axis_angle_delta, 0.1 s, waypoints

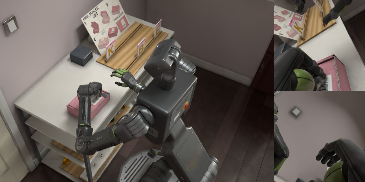R 407 -96 939, 91 4 -42, 42 6 91, 45, tips 15 17 124, 21 76 125, 4 77 125, -13 77 122, -28 79 109. L 456 1 844, 5 -14 -99, -32 94 -15, 0, tips 13 -48 122, 20 -52 126, 3 -50 125, -13 -51 122, -27 -53 109. Base. Camera -375 861 2221, 36 -56 -75, -82 -58 4

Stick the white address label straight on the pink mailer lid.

right position: 0.0 0.0 0.0; gripper: 4.5; thumb: 0.0 0.0 0.0; index: 0.0 0.0 0.0; middle: 0.0 -0.1 0.0; ring: 0.0 0.0 0.0; little: 0.0 0.0 0.0
left position: 1.7 0.1 0.4; rotation: -0.85 0.48 0.20 0.3; thumb: 0.4 -1.2 -0.5; index: 0.0 1.1 -0.4; middle: 0.1 0.4 -0.2; little: 0.0 0.0 0.0
base: 0.1 0.1 0.0
